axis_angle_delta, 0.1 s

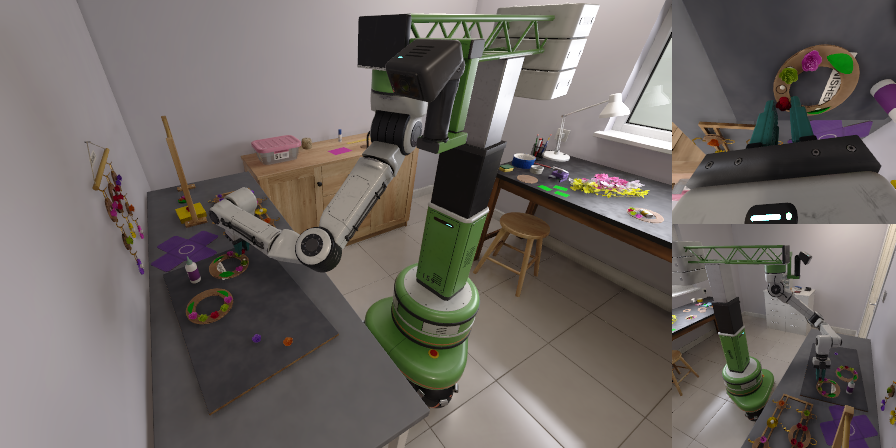R 690 -354 71, 5 -30 -95, 98 18 -1, 21. Base. Camera 945 530 727, -51 -66 -55, -78 62 -2

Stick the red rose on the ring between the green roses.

position: 0.0 -1.2 -1.1; rotation: -0.29 -0.36 -0.89 1.6; gripper: 2.0
base: 0.0 0.0 0.0
